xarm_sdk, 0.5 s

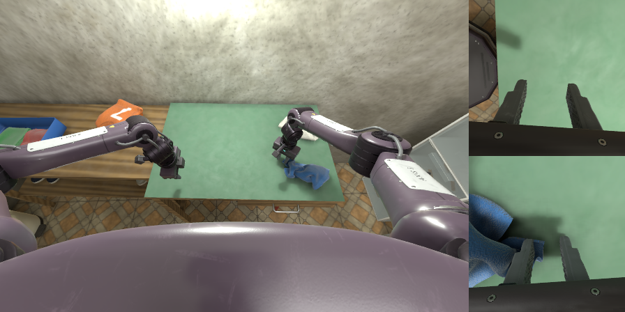R 538 -238 19, -5 -5 -100, 64 77 -7, 30. L 425 226 132, 14 0 -99, 99 -1 14, 46. Base. Head 0 60. Camera 123 0 778, 50 0 -87, 0 -100 0
right.set_servo_cartesian([537.9, -237.5, 19.0, -176.1, -0.2, 140.4])
right.set_gripper_position(229)
left.set_servo_cartesian([424.5, 225.8, 131.9, 172.0, -0.2, 89.5])
left.set_gripper_position(353)
base.move(0.0, 0.0, 0.0)
head.move(-0.1, 60.1)

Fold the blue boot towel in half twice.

right.set_servo_cartesian([536.7, -238.3, 17.2, -176.0, -0.2, 140.4])
right.set_gripper_position(230)
left.set_servo_cartesian([424.6, 226.1, 131.8, 172.0, -0.2, 89.5])
head.move(0.0, 60.0)
